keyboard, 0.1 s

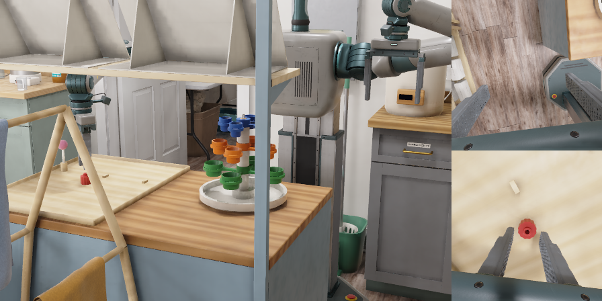R -447 547 1904, 0 100 0, 48 0 -88, 43. L 472 315 1763, 0 100 0, -91 0 42, 128. Base. Camera 618, 0 26 97, 100 0 0

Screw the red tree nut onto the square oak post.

R> f3
